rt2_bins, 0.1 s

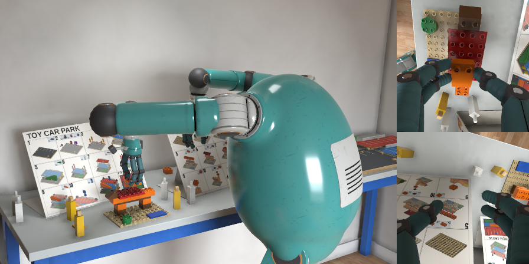R 380 -80 219, 0 1 -100, 9 100 1, 54, tips 0 -37 145, 12 35 146, -12 34 146. L 473 168 124, 1 1 -100, 96 -30 1, 28, tips 0 22 146, 12 -23 147, -12 -23 147. Base. Camera -663 1362 714, 57 -79 -25, -81 -59 3

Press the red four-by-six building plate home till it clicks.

0 125 109 128 128 127 131 138 128 128 128 128 128 128 128 128 128 128 127 126 128 128 128 229 128 128 128 128 128 128 128 128 128 128 128 128
